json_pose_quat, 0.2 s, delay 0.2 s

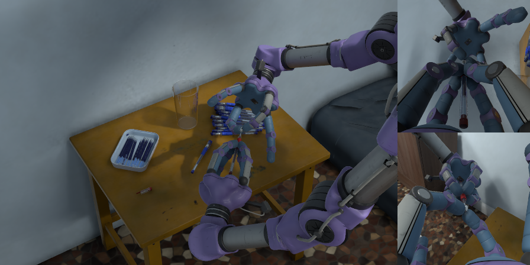R 547 -66 235, -21 96 -16, 77 6 -63, 2, tips 0 -11 162, 121 0 175, 0 10 162, -121 0 174. L 532 -12 224, 25 -94 25, -56 -35 -75, 4, tips 0 11 178, 11 0 179, 0 -12 178, -12 0 178. Camera -64 1067 1420, 41 -61 -68, -85 -53 -3
{"right": {"position": [0.547, -0.066, 0.235], "rotation": [0.612, -0.651, -0.396, -0.210], "gripper": 0.002, "thumb": [0.000, -0.011, 0.162], "index": [0.121, 0.000, 0.175], "middle": [0.000, 0.010, 0.162], "ring": [-0.121, 0.000, 0.174]}, "left": {"position": [0.532, -0.012, 0.224], "rotation": [0.165, 0.279, -0.547, 0.772], "gripper": 0.004, "thumb": [0.000, 0.011, 0.178], "index": [0.011, 0.000, 0.179], "middle": [0.000, -0.012, 0.178], "ring": [-0.012, 0.000, 0.178]}}

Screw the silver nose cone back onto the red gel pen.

{"right": {"position": [0.545, -0.064, 0.234], "rotation": [0.612, -0.652, -0.396, -0.209], "gripper": 0.000, "thumb": [0.000, -0.009, 0.160], "index": [0.122, 0.000, 0.174], "middle": [0.000, 0.007, 0.160]}, "left": {"position": [0.531, -0.012, 0.224], "gripper": 0.000, "thumb": [-0.004, -0.010, 0.165], "index": [-0.019, 0.000, 0.157], "middle": [0.000, 0.015, 0.159], "ring": [0.018, 0.001, 0.157]}}
